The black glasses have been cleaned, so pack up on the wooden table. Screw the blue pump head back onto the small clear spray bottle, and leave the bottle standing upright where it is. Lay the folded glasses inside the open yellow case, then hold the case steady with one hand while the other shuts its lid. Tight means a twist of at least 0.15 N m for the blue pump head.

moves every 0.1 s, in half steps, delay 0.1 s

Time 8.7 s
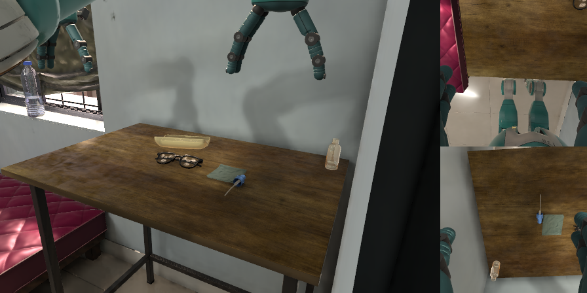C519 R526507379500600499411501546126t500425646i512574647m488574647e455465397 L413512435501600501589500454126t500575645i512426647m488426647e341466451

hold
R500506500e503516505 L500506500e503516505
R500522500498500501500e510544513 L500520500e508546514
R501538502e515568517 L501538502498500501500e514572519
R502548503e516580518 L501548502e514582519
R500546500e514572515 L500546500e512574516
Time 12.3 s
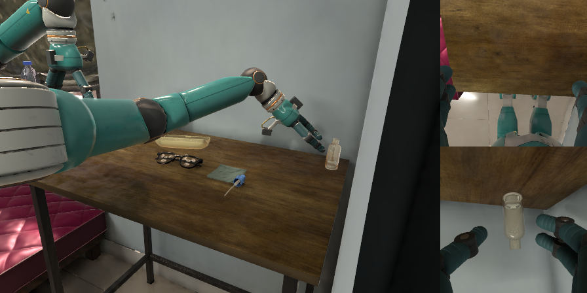C519 R570560438576565492511499599053t500463645i512533646m488533646e464538403 L413537435501600501589500454126t500575645i512426647m488426647e349510460

hold
hold
Ri500503500m500503500
hold
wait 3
R517512497t500505500i500495500m500495500
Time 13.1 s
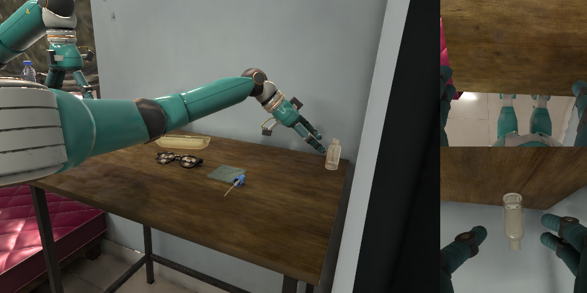C519 R570560438576565492511499599059t500461646i512538647m488538647e464538403 L413537435501600501589500454126t500575645i512426647m488426647e349510460

R534524493
R536524494t500505500i500495500m500495500
R530514495t500503499
R526510496t500512497i500491498m500491498
R524510497t500505499i500496499m500496499
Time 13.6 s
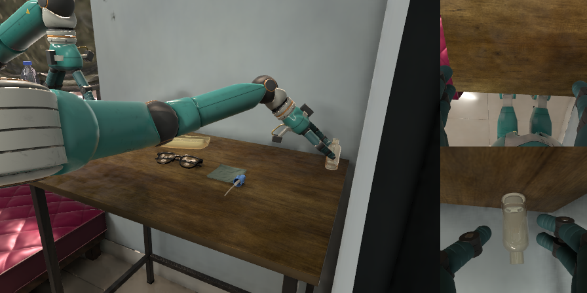C519 R578565437576565492511499599046t500469645i512532647m488532647e472538401 L413537435501600501589500454126t500575645i512426647m488426647e349510460

R515506498t500511498i500491498m500491498
R504502500t500495502i500502501m500502501
Rt500494501i500503501m500503501
hold
Rt500504500i500496500m500496500
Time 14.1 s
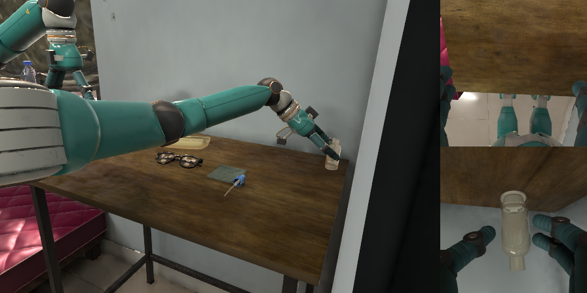C519 R580565437576565492511499599044t500469645i512530646m488530646e474538400 L413537435501600501589500454126t500575645i512426647m488426647e349510460

R500500500t500505500i500495500m500495500
hold
Rt500504500i500495500m500495500
Rt500504500i500495500m500495500
Rt500504500
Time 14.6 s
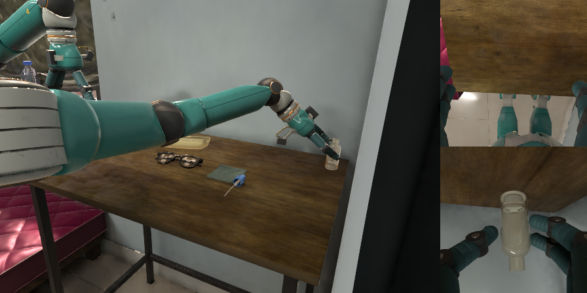C519 R580565437576565492511499599030t500476645i512523647m488523647e474538400 L413537435501600501589500454126t500575645i512426647m488426647e349510460

Rt500504500i500495500m500495500
Rt500501500i500499500m500499500
Rt500504499i500497499m500497499
Rt500508497i500495498m500495498
Rt500509497i500494498m500494498
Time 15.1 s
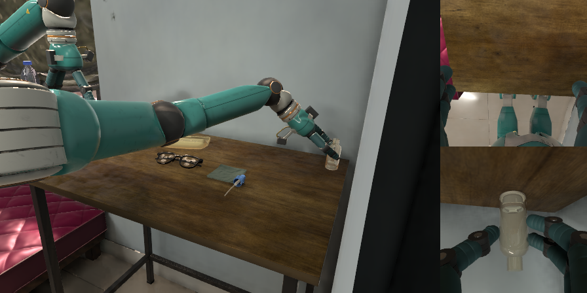C519 R580565437576565492511499599028t500477645i512521646m488522647e474538400 L413537435501600501589500454126t500575645i512426647m488426647e349510460

Rt500510497i500494498m500493498
hold
hold
R500476500
R500456500
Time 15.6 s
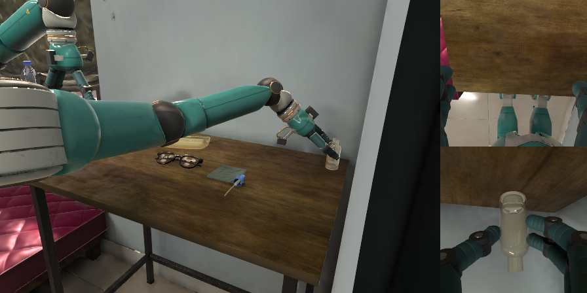C519 R580564437576565492511500599026t500478645i512521646m488521646e474537401 L413537435501600500589500454126t500575645i512426647m488426647e349510460

R500464500
hold
R500500500
hold
R494498501498496501500
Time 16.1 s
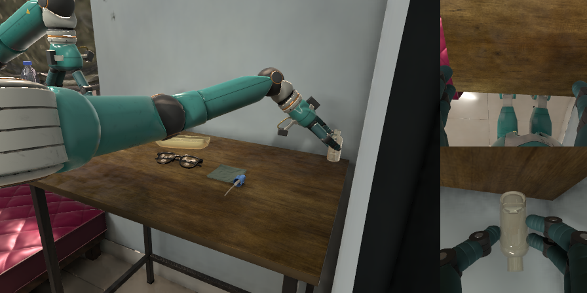C519 R580559437576565492511499599026t500478645i512521646m488521646e474535401 L413537435501600500589500454126t500575645i512426647m488426647e349510460

R465492505496476509500
R434486508494454518500
R417488511494440520500
R415494510493432519500
R415498510495430515500
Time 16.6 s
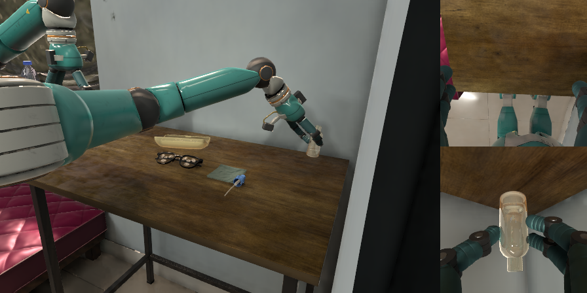C519 R563557440563575519468503595026t500478645i512521646m488521646e457531406 L413537435501600500589500454126t500575645i512426647m488426647e349510460

R413500511497430511500
R412500510501428506500
R412498510505428504500
R413500511507428500500
R413502511510428496500
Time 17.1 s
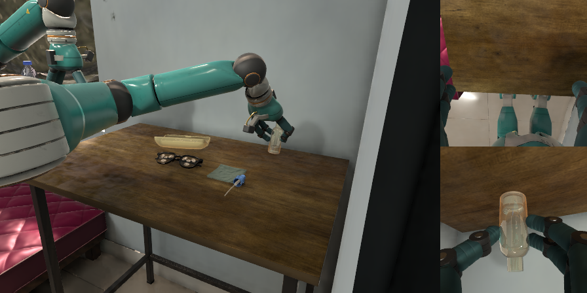C519 R536557444530576558413498549026t500478645i512521646m488521646e445529407 L413537435501600500589500454126t500575645i512426647m488426647e349510460

R415502510515430493500
R417504511519432493500e488496500
R434514510516446492500e491486501
R451524509513462494500e491488501
R473532505508478497500e498490501
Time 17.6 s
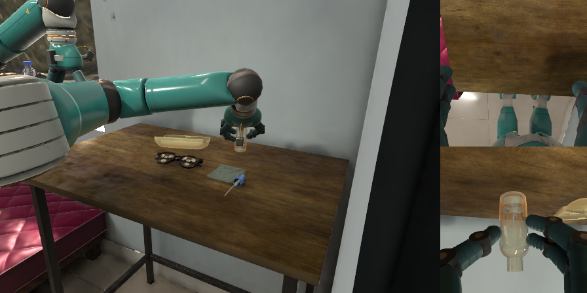C519 R518560447503566575400500504026t500478645i512521646m488521646e441528407 L413537435501600501589500454126t500575645i512426647m488426647e349510460

R489532502e498486501
R500526500e498486501
R500518500e498488501
R500512500
hold
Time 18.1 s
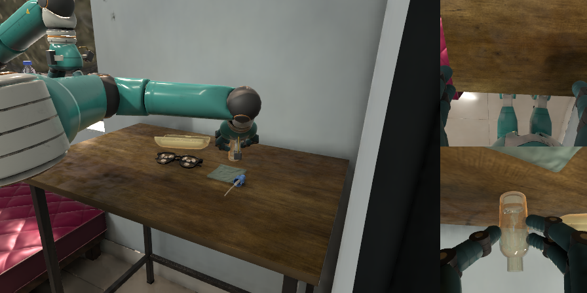C519 R516566447500564577400500500026t500478645i512521646m488521646e441526407 L413537435501600500589500454126t500575645i512426647m488426647e349510460

R502502499
hold
Rt500507498i500495499m500494499
Rt500502500i500498500m500498500
Rt500499500i500501500m500501500
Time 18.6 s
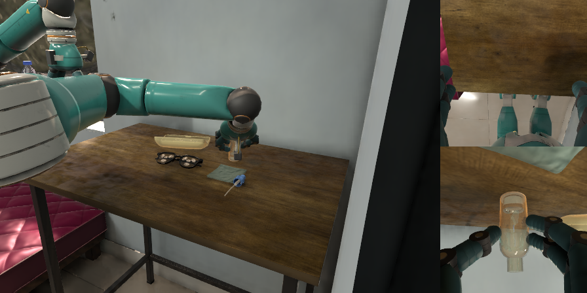C519 R516566447500565576400500500027t500477645i512522646m488522647e441526407 L413537435501600501589500454126t500575645i512426647m488426647e349510460

Rt500498500i500502500m500502500
Rt500497500i500503500m500503500
Rt500496500i500504500m500504500
Rt500493500i500507500m500507500
hold
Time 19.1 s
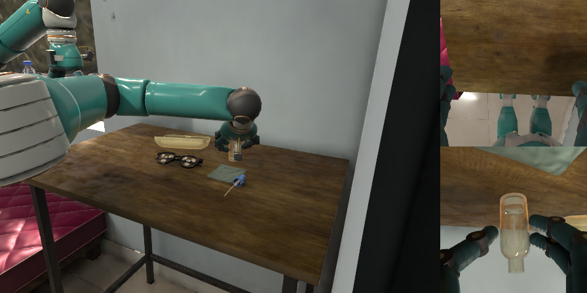C519 R516566447500565576400500500039t500471645i512527647m488528647e441526407 L413537435501600501589500454126t500575645i512426647m488426647e349510460

Ri500505500
Rt500498500
hold
hold
R501482460t500497500i500503500m500503500e504462502 L540510508498468485500t500497500i500503500m500503500e492478498
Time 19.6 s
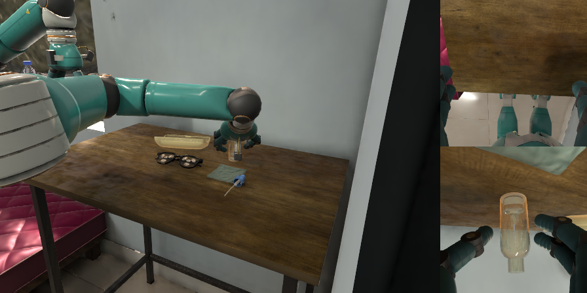C519 R516566447500565576400500500045t500468645i512531647m488531647e441526407 L413537435501600501589500454126t500575645i512426647m488426647e349510460

R502466423494502501500e508428502 L580522516494438471500t500488500i500512500m500512500e491470496
R502470423470508512500t500497500e509432499 L594524519489426467500t500488500i500512500m500512500e501492502
R505484440445516522500 L594526519483424466500t500489500i500511500m500511500
R508492448435522524500 L595528521478426464500t500493500i500511500m500511500
R508496448431524521500 L597526520475428464500t500494500i500511500m500511500e521550503
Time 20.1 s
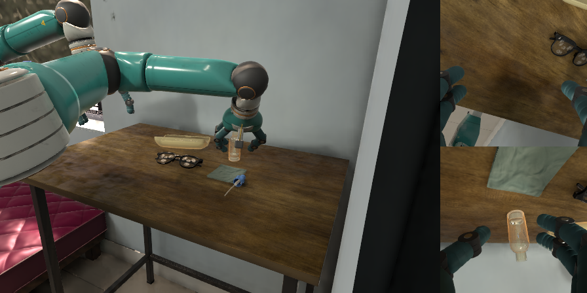C519 R517561427497589546402489516051t500465645i512533647m488533647e444512407 L440544440533594498591468525100t500560646i512443647m488443647e351510460

R509496445431526517500 L596526518471428464500t500495500i500511500m500511500
R510498447432528512500e523494500 L596528518465430465500t500494500i500511500m500511500
R509500450431530507500e521494499 L597526520460434466500t500493500i500511500m500511500
R507498454437528504500e521500499 L597526520456436466500t500492500i500511500m500511500
R504500469461516501500e519500500 L597526520453440466500t500491500i500504500m500504500
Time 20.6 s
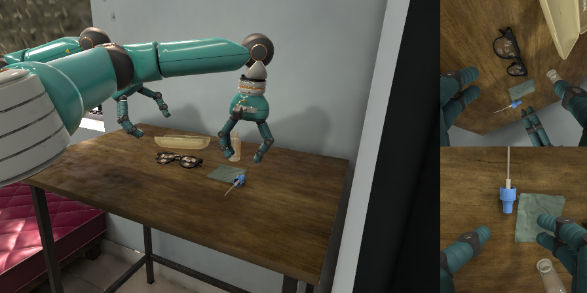C519 R519560413493599488411499545051t500465645i512533647m488533647e450511407 L467551445562578496546467583074t500550646i512459647m488459647e358524459

R502502487487506501500 L596528518448442466500t500491500i500504500m500504500
R499500498 L596528518444446466500t500491500
L589526518445452468500t500501500i500503500m500503500
L555516513466470479500t500489498i500512498m500512498
L519506505488488491500t500498499i500502499m500502499
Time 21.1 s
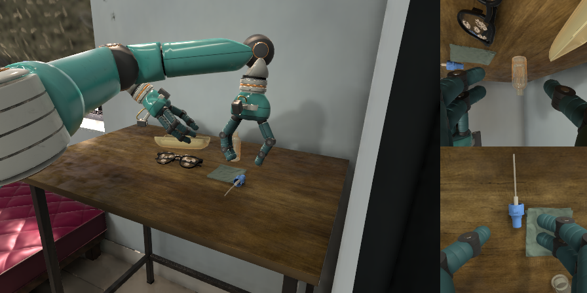C519 R520561412493599486411500546051t500465645i512533647m488533647e450511407 L487556449580559496506499600062t500543646i512463647m488463647e368540454

Lt500485498i500509499m500509499
L500500500t500501501i500495501m500495501
hold
Lt500506501
hold
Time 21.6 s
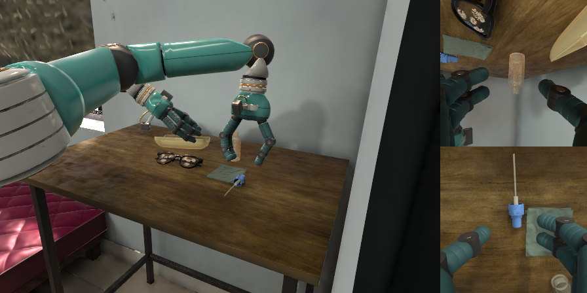C519 R519560412493599486411500546051t500465645i512533647m488533647e450511407 L488556450581559496505500600058t500538646i512463647m488463647e368541454

hold
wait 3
R495520496t500505500i500495500m500495500
R489540490
R489544490t500505500i500495500m500495500
R493538493t500505500i500495500m500494500
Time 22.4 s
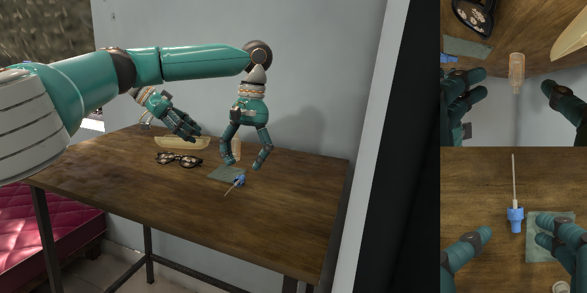C519 R518566410493599486411500546044t500469645i512530647m488530647e448515407 L488556450581559496505500600060t500539646i512463647m488463647e368541454

R494534494t500505500i500495500m500495500
R497528495t500502500i500498500m500498500
R499516498t500505499i500496499m500496499
Rt500502500i500499500m500498500
Rt500505499i500496499m500496499
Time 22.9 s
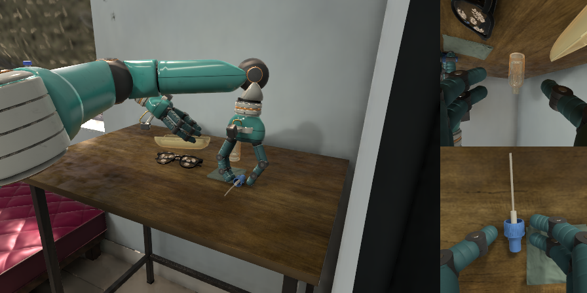C519 R517573409493599486411500546033t500475645i512525646m488524647e447518407 L488556450581559496505500600060t500539646i512463647m488463647e368541454

Rt500500501i500500501m500500501
Rt500503500i500497500m500496500
Rt500504500i500496500m500496500
Rt500505500i500495500m500494500
Rt500505500i500495500m500495500
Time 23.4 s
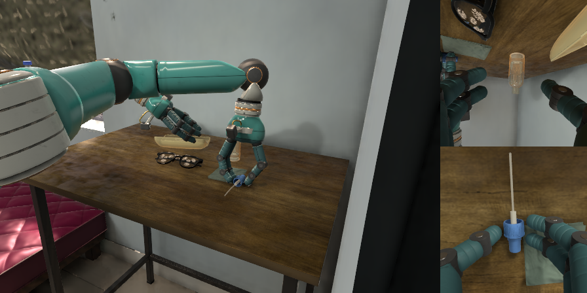C519 R517573409493599486411500546022t500480645i512520646m488519647e447518407 L488556450581559496505500600060t500539646i512463647m488463647e368541454

Rt500504500i500496500m500495500
Rt500499500i500501500m500495500
Rt500499500i500501500m500495500
Rt500503499i500498499m500498499
Rt500507498i500494499m500497498
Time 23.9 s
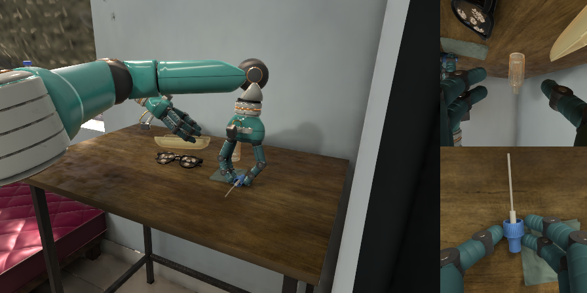C519 R517573409493599486411500546020t500480646i512520647m488514647e447518407 L488556450581559496505500600060t500539646i512463647m488463647e368541454

Rm500497498
Ri500496499m500497499
Rt500506498i500495499m500496499
Rt500507497i500495498
hold
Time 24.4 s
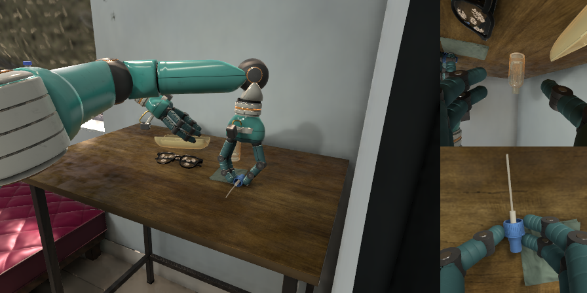C519 R517573409493599486411500546017t500482645i512518647m488515647e447518407 L488556450581559496505500600060t500539646i512463647m488463647e368541454

Rt500507498m500495498
R500498500
R500480500
R500462500
R500454500
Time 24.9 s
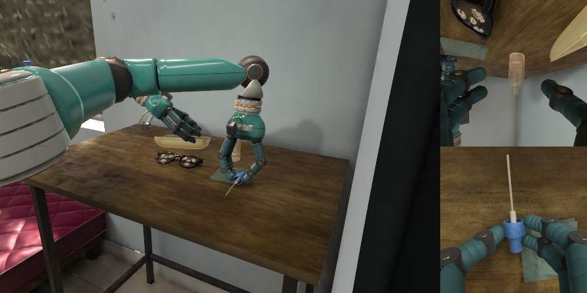C519 R517569409493599486411500546017t500482645i512518646m488515646e447516407 L488556450581559496505500600060t500539646i512463647m488463647e368541454

R499458498
R500474500
hold
hold
hold
R501474509519492505500
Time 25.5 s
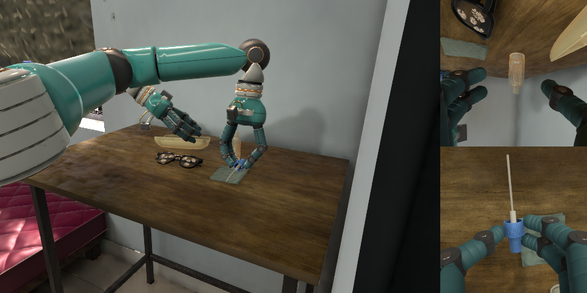C519 R517563409493599486411500546017t500482645i512518646m488515646e447513407 L488556450581559496505500600060t500539646i512463647m488463647e368541454

R501448521543484509500e510424489 Le500502500
R500438523553480510500e510402482
R500442523552480508500e513418480
R501444525551482503500e516436481
R501446525551482503500e516446481
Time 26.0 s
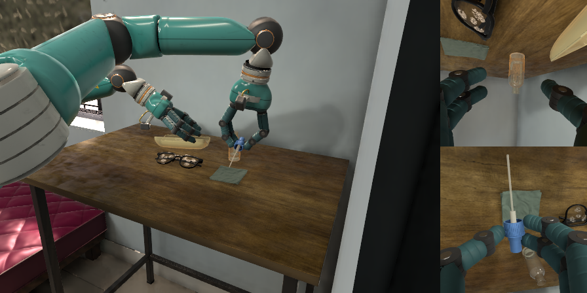C519 R517549416485596524406479527017t500482645i512518646m488515646e451493403 L488556450581559496505500600060t500539646i512463647m488463647e368541454

R500448523552482501500e521452480
R500454526553484498500e519458481
R500462531553486495500e517466482
R500468535553488495500
R500474545552488493500
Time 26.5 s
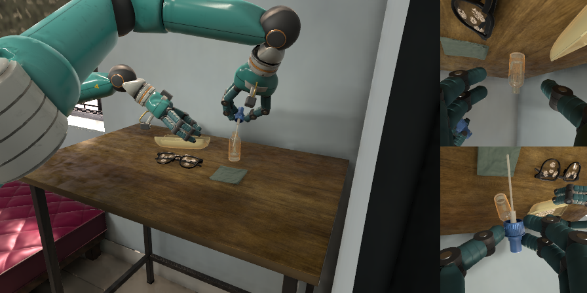C519 R517536426479570568403474497017t500482645i512518646m488515646e456483398 L488556449581559496505500600060t500539646i512463647m488463647e368541454

R499480552554490492500
R498492558555492490500
R500502561554494488500t500508497i500494498
R499506564554496488500i500493498m500495498
R501506558550498490500t500509497m500494498
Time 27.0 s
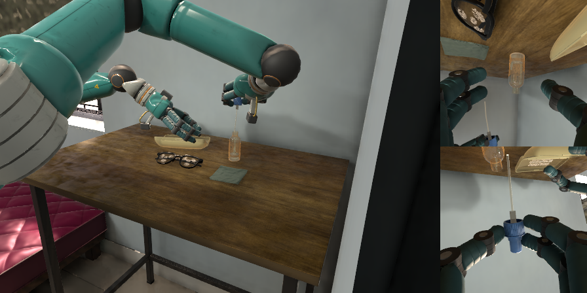C519 R517533441478535591403488481017t500482645i512518646m488515646e461485398 L488556450581559496505500600060t500539646i512463647m488463647e368541454

R500504535532500494500t500510497i500492498m500493498
R500502512
R498500501502500499500
hold
hold
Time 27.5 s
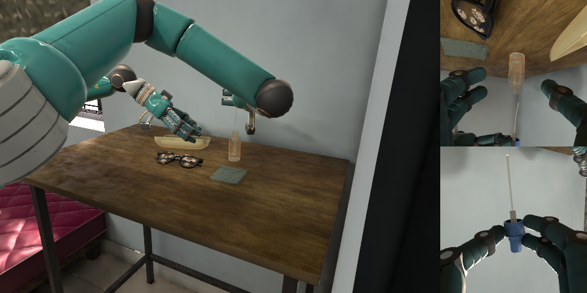C519 R517533447479517596402496479017t500483646i512518647m488515646e463487399 L488556450581559496505500600060t500539646i512463647m488463647e368541454

R501510502496500500500
R501522502491500501500
R501534502
R501540502
R500544500
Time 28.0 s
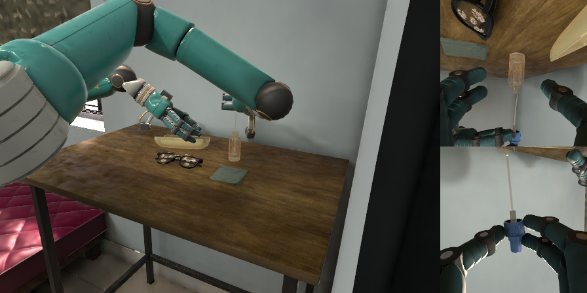C519 R517539448479521595402495479017t500483646i512518647m488515646e464491400 L488556450581559496505500600060t500539646i512463647m488463647e368541454

R500546500
R500544500
R500540500498500501500
R500524500
R502508499
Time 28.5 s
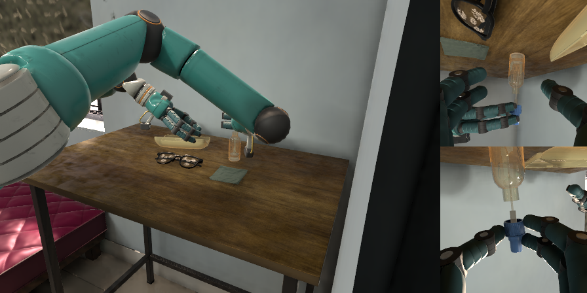C519 R517550448478522595402494479017t500483646i512518647m488515646e466498401 L488556450581559496505500600060t500539646i512463647m488463647e368541454

hold
R500500500
hold
R498506501
R499512498
R499516498
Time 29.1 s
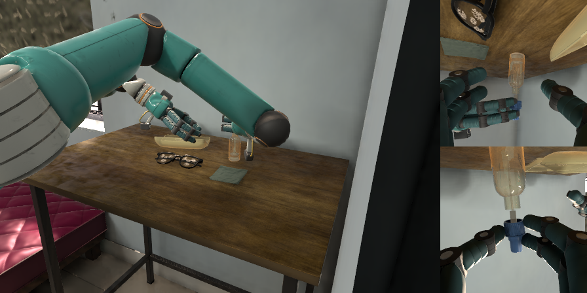C519 R517551447479522595402494479017t500483646i512518647m488515646e467499402 L488556450581559496505500600060t500539646i512463647m488463647e368541454

R500518500
R500518500
R500516500
R500514500
hold
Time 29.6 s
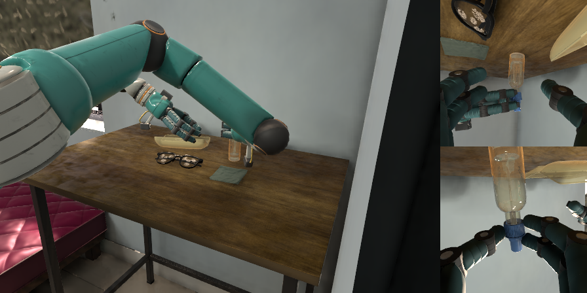C519 R517556447478522595402494479017t500483646i512518647m488515647e468501402 L488556450581559496505500600060t500539646i512463647m488463647e368541454

hold
hold
hold
hold
hold
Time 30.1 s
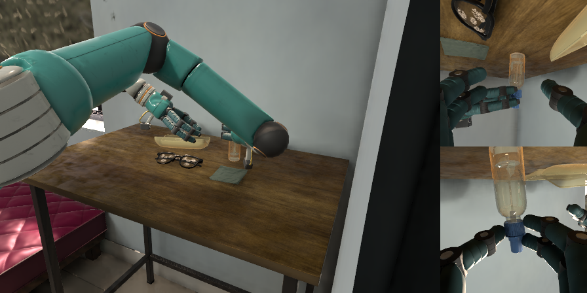C519 R517556447479522595402494479017t500483646i512518647m488515647e468501402 L488556450581559496505500600060t500539646i512463647m488463647e368541454

hold
hold
hold
hold
hold
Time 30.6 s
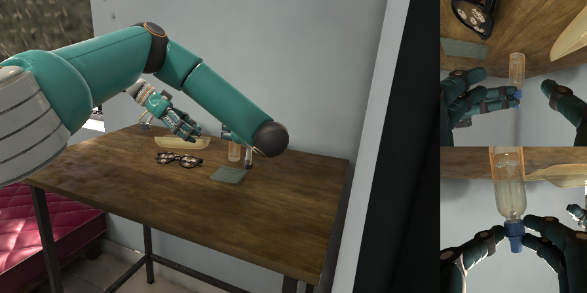C519 R517556447479522595402494479017t500483646i512518647m488515647e468501402 L488556450581559496505500600060t500539646i512463647m488463647e368541454

hold
hold
hold
hold
hold
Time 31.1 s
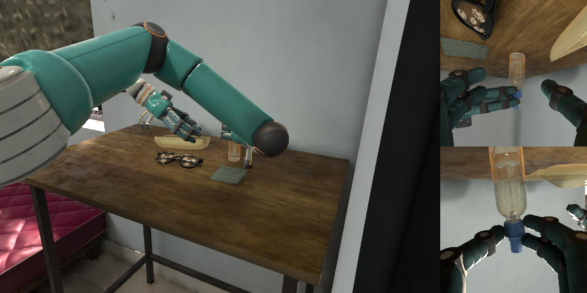C519 R517556447479522595402494479017t500483646i512518647m488515647e468501402 L488556450581559496505500600060t500539646i512463647m488463647e368541454

hold
hold
hold
hold
hold
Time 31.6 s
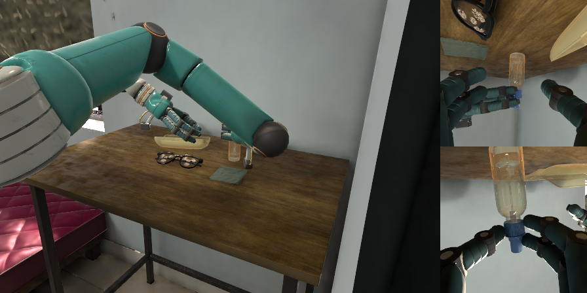C519 R517556447479522595402494479017t500483646i512518647m488515647e468501402 L488556450581559496505500600060t500539646i512463647m488463647e368541454

hold
hold
hold
hold
hold
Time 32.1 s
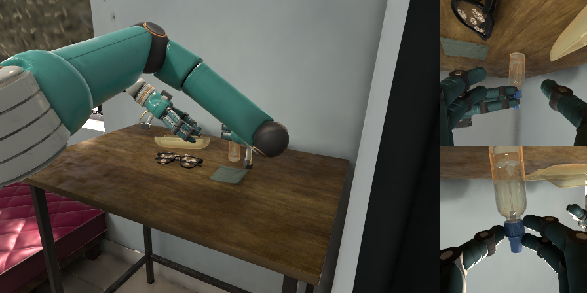C519 R517556447479522595402494479017t500483646i512518647m488515647e468501402 L488556450581559496505500600060t500539646i512463647m488463647e368541454

hold
hold
hold
hold
hold
